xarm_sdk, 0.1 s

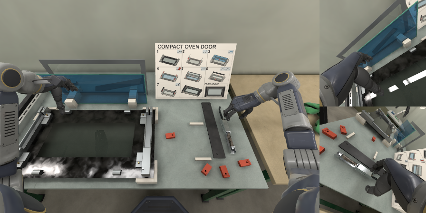R 498 -362 885, 0 0 -100, -1 100 0, 48, tips 15 15 124, 24 78 125, 6 78 125, -10 41 66, -22 39 60. L 480 357 1037, 0 0 -100, -100 0 0, 96, tips 15 12 123, 21 -106 124, 4 -106 125, -13 -107 122, -28 -104 102. Base. Head 0 51. Camera 110 0 1456, 62 0 -78, 0 -100 0
right.set_servo_cartesian([497.9, -362.3, 884.6, 179.9, 0.0, -179.3])
right.set_gripper_position(423)
right.move_thumb(15.0, 15.4, 124.4)
right.move_index(23.5, 78.3, 125.4)
right.move_middle(6.0, 78.1, 125.2)
right.move_ring(-9.9, 40.5, 66.2)
right.move_little(-21.7, 38.9, 59.6)
left.set_servo_cartesian([479.9, 356.6, 1036.7, 179.8, 0.0, -90.0])
left.set_gripper_position(850)
left.move_thumb(15.1, 12.0, 123.1)
left.move_index(21.1, -105.7, 124.2)
left.move_middle(4.0, -106.2, 125.3)
left.move_ring(-12.5, -106.9, 121.5)
left.move_little(-28.1, -104.4, 102.2)
base.move(0.0, 0.0, 0.0)
head.move(0.0, 51.3)

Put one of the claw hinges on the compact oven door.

right.set_servo_cartesian([488.0, -354.5, 912.9, 179.9, 0.0, -179.3])
right.set_gripper_position(425)
right.move_thumb(15.2, 15.3, 124.4)
right.move_index(23.5, 78.4, 125.4)
right.move_middle(6.0, 78.2, 125.2)
right.move_ring(-10.0, 40.8, 66.3)
right.move_little(-21.5, 38.9, 59.7)
left.set_servo_cartesian([479.8, 356.6, 1036.7, 179.9, 0.0, -90.0])
